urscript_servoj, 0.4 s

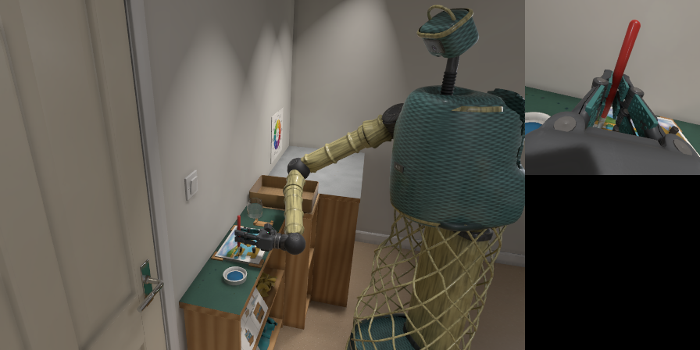R joints 52 32 89 100 -33 103 105, 796 -144 123, 87 -50 0, -50 -87 -2, 12. Torso joints 794. Camera 1033 1161 944, -23 -89 -38, -97 24 1
servoj([0.9142, 0.5504, 1.5519, 1.7458, -0.5720, 1.7930, 1.8402])
rq_move(227)
set_torso([0.794])

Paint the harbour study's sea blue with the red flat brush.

servoj([0.9167, 0.5479, 1.5419, 1.7596, -0.5717, 1.8120, 1.8127])
rq_move(255)
